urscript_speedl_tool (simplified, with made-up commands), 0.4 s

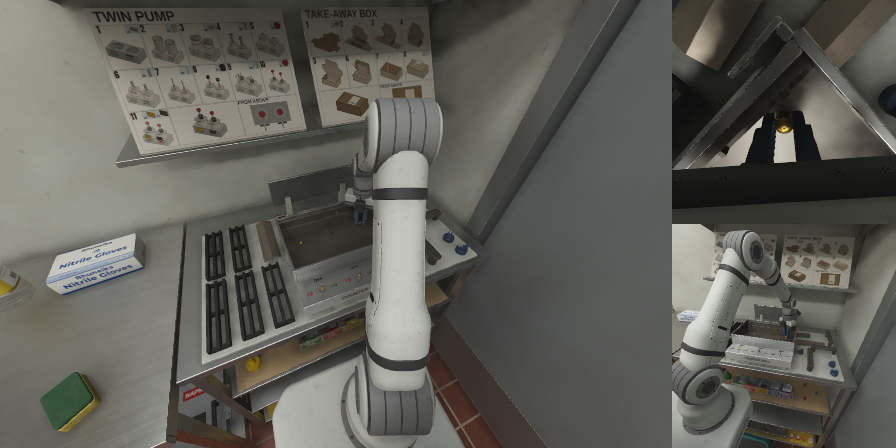R 89 576 632, 1 100 0, 95 -1 -30, 17. Base. Camera 1542, 0 68 73, 100 0 0

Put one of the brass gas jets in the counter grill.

speedl(in_tool([0.000, -0.001, 0.001, 0.01, 0.02, 0.52]), a=5)
rq_move(254)
set_base([0.000, 0.000, 0.000])
